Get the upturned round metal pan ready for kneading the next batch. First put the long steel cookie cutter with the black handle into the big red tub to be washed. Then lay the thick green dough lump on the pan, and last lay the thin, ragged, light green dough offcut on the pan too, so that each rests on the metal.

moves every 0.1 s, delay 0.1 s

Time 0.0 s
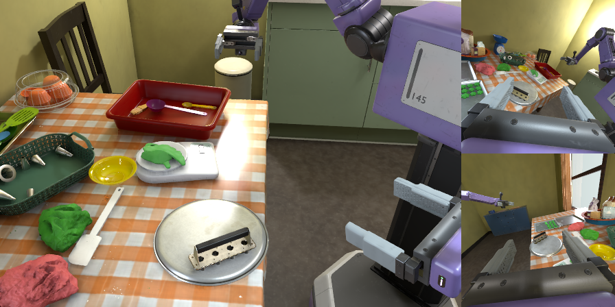C536 R504606506486507401401501514094e539536517 L547596350438513577575482563094e651555339

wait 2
R499501497500499500500
R498502494500498500500
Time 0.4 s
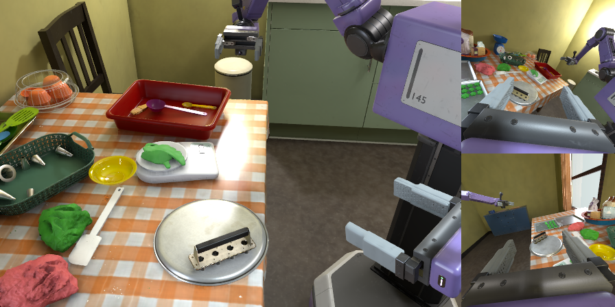C536 R504606506486507401401501514094e539536517 L547596350438513577575482563094e651555339

R497503489499497500500e499501500
R496505484499496500500e499502501
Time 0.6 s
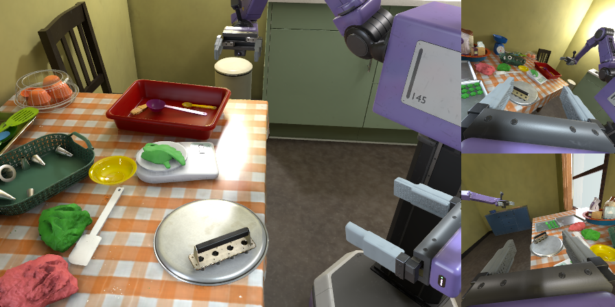C536 R504607505488507401401501512094e539536517 L547596350438513577575482563094e651555339

R495506478499495500500e498502502
R494508473499493500500e497503500
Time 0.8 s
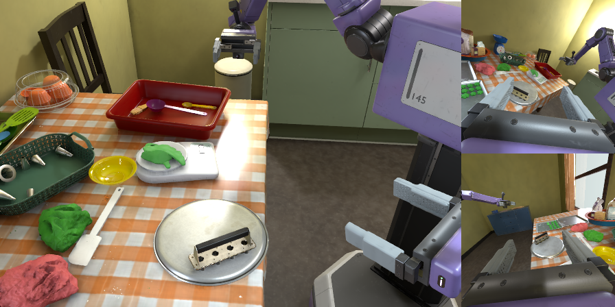C536 R503608501490506401400501510094e539536517 L547596350438513577575482563094e651555339

R494509468499492501500e496504500
R494511462500490501500e495505500
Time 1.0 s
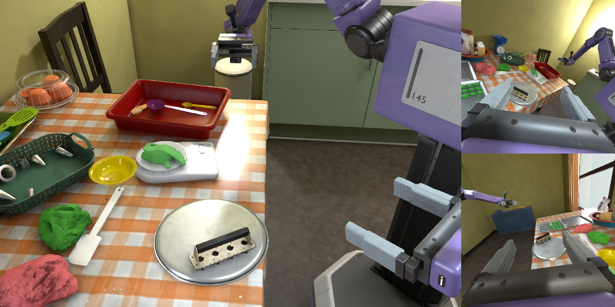C536 R502609496495505400400501505094e538537517 L547596350438513577575482563094e651555339

R495511457501489503500e495504499
R497511451501487504500e495504499
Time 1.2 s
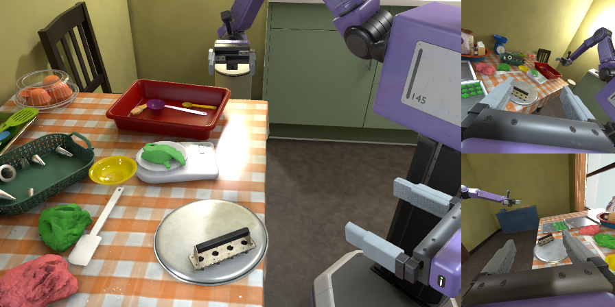C536 R501611489501505400400500499094e537538517 L547596350438513577575482563094e651555339

R499511447502486506500e495505499
R501510442502485509500e494505499
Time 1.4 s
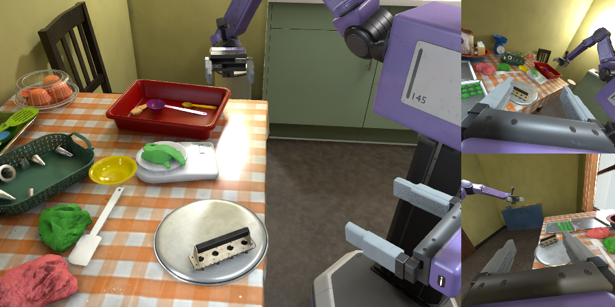C536 R501613481509505401400497491094e536539517 L547596350438513577575482563094e651555339

R503509438503484512500e494505498
R506508435503483515500e494505498
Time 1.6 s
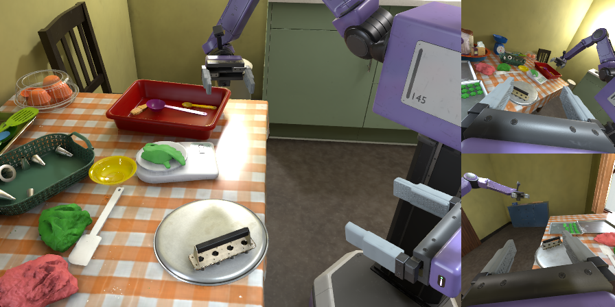C536 R501615470518507402402492481094e535540517 L547596350438513577575482563094e651555339

R509506432503483519500e495505498
R510503430503483523500e495505498
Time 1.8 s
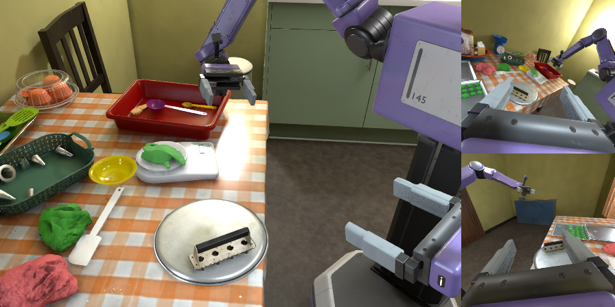C536 R501616462525510404405486474094e534541516 L547596350438513577575482563094e651555339

R510499428503485526500e496504498
R508497426503488528500e495505497
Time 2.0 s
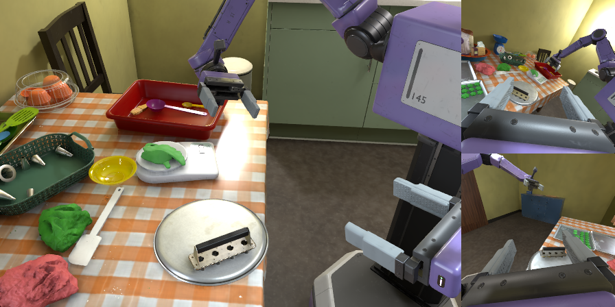C536 R504617446536517408413471461094e533542516 L547596350438513577575482563094e651555339

R506498425504493526500e493506495
R502500426505499521500e491508493
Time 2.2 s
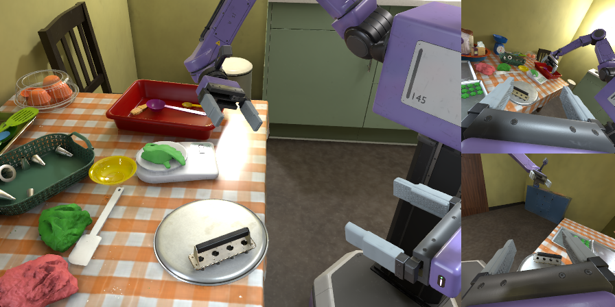C536 R505616433539524411422457454094e532543516 L547596350438513577575482563094e651555339

R498503430507506515500e490509491
R496506435509513508500e489510489
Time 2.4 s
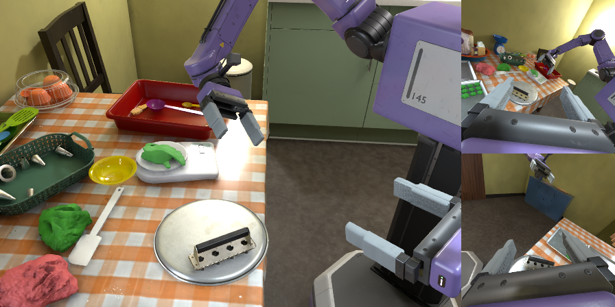C536 R506617420536532412428450452094e530544514 L547596350438513577575482563094e651555339

R494510441510518503500e489511489
R494512447510522498500e488513488
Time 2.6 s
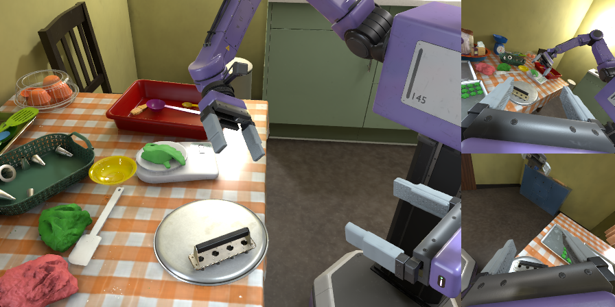C536 R505618408528538412427449455094e528546512 L547596350438513577575482563094e651555339

R494513453510524496500e488515488
R494512459509526494500e488515488
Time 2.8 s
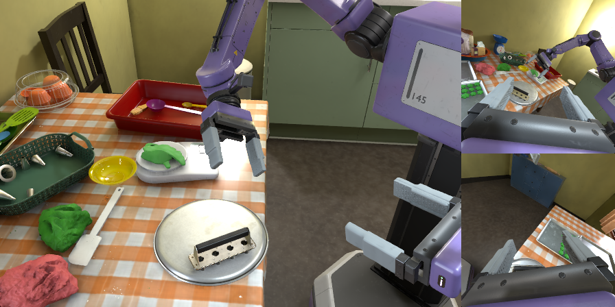C536 R504620399517543411421452462094e526548510 L547596350438513577575482563094e651555339

R494510465508527493500e488516489
R494507472507528492500
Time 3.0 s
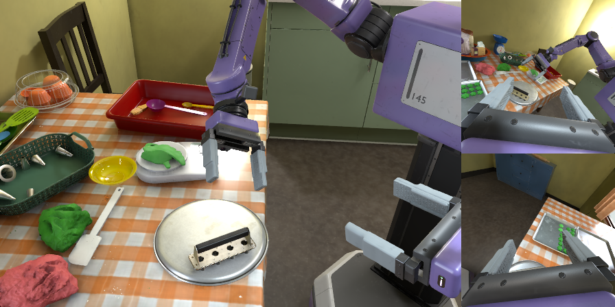C536 R503622391504547412414457472094e524551507 L547596350438513577575482563094e651555339

R495504477506529492500
R495502483505529492500
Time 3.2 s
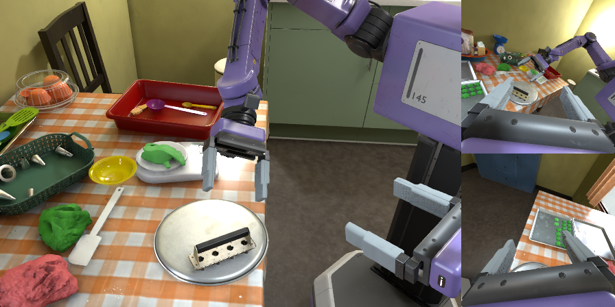C536 R502623386492551414409462486094e522553505 L547596350438513577575482563094e651555339

R496500489504529492500e490520493
R495497494503529492500e491519493
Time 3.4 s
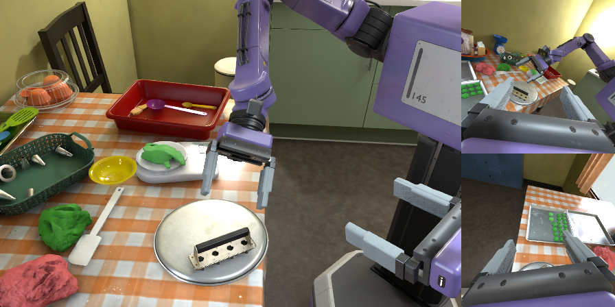C536 R501623383483554417406465497094e521556503 L547596350438513577575482563094e651555339

R496495499502529492500e492518493
R496493504501528491500e493517494
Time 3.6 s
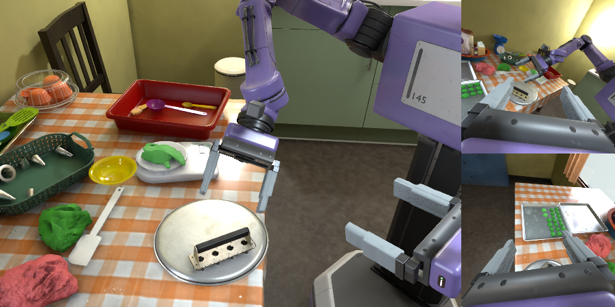C536 R500622382469557424406471517094e519559502 L547596350438513577575482563094e651555339

R497493508501528491500e493518495
R498493512501527491500e494516495
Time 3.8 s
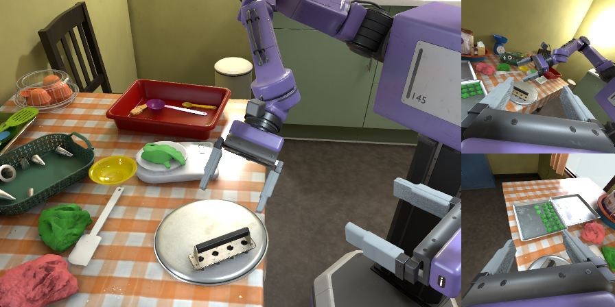C536 R499621383459559431409476533094e518563501 L547596350438513577575482563094e651555339

R500493515501526491500e495515495
R501493517500525491500e496513496
